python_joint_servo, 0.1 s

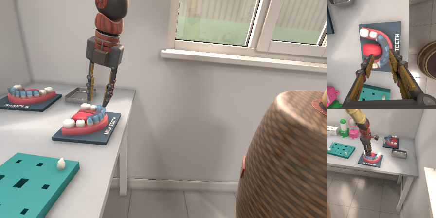R joints 1 21 41 83 0 21 -115, 667 -9 922, 24 -1 -97, -89 -41 -21, 40. Torso joints 302. Camera 258 409 1153, 35 -84 -42, -90 -43 10
arm.servo_j([0.014, 0.364, 0.722, 1.448, -0.005, 0.364, -2.004])
arm.gripper.move(0.040)
torso.move(0.302)

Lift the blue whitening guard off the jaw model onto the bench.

arm.servo_j([0.024, 0.480, 0.658, 1.348, 0.009, 0.562, -2.025])
